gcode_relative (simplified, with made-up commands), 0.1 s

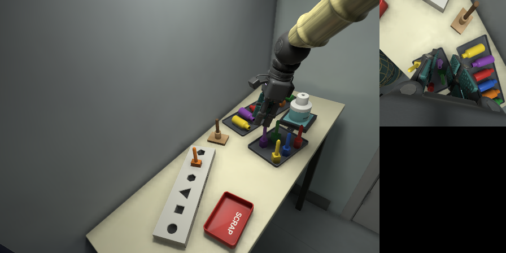R 783 -393 933, 21 14 -97, 54 -84 -1, 30. Camera 551 170 1397, 55 -55 -63, -77 -63 -13

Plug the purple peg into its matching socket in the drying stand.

G91 G1 X-0.5 Y0.8 Z-9.6
